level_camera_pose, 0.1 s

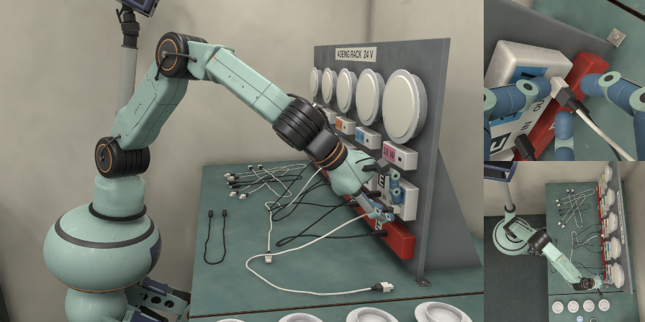R 278 309 680, 71 70 5, -70 71 -5, 31, tips 0 -21 145, 21 12 147, -21 12 147. Base. Camera 1252, -1 29 96, 100 4 0
R569577420571570505430571495031t500500500i500500500m500500500 B500500500

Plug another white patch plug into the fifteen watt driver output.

R568575420571570504430572495025t500502500i492495497m508495496
